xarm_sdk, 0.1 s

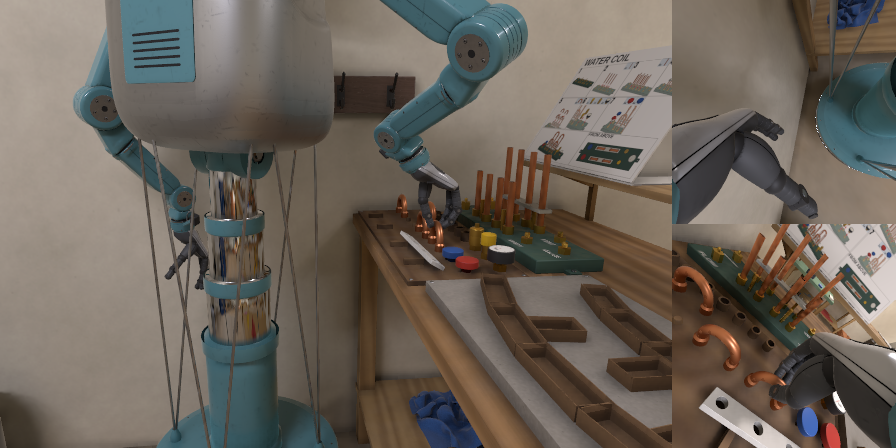R 248 -359 827, 0 0 -100, 61 -79 0, 10, tips 15 35 124, 21 60 125, 4 60 125. L 71 255 622, -52 0 -85, -85 0 52, 96, tips 15 12 123, 21 -106 124, 4 -106 125. Base. Camera -720 -690 1078, 83 50 -25, 52 -85 0
right.set_servo_cartesian([247.7, -359.2, 827.0, -179.8, -0.1, 37.9])
right.set_gripper_position(91)
right.move_thumb(15.5, 34.5, 124.0)
right.move_index(21.1, 59.9, 124.7)
right.move_middle(4.4, 59.6, 125.1)
left.set_servo_cartesian([70.6, 254.8, 622.1, 148.6, 0.0, -90.0])
left.set_gripper_position(850)
left.move_thumb(15.1, 12.0, 123.1)
left.move_index(21.2, -105.7, 124.2)
left.move_middle(4.1, -106.2, 125.3)
base.move(0.0, 0.0, 0.0)

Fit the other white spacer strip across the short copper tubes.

right.set_servo_cartesian([248.1, -359.8, 838.5, -179.8, -0.1, 37.9])
right.set_gripper_position(0)
right.move_thumb(16.3, 44.7, 121.1)
right.move_index(20.3, 54.6, 123.0)
right.move_middle(4.5, 55.6, 123.3)
left.set_servo_cartesian([70.6, 254.8, 622.1, 148.7, 0.1, -90.0])
base.move(-0.2, 0.0, 0.0)
